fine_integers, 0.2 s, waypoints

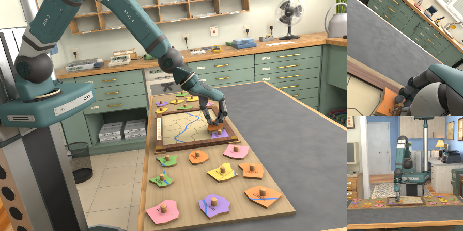R 630 104 50, -1 3 -100, 99 11 0, 5, tips 15 37 124, 24 57 125, 7 56 126. Camera 814 -698 377, -35 87 -34, 94 33 -12
63009,10381,5016,-20783,-23249,-285,458,1514,3708,12434,2387,5699,12542,655,5633,12551

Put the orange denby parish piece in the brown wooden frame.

62988,10486,4305,-20794,-23251,-287,0,1533,4131,12319,2318,5594,12457,655,5433,12451
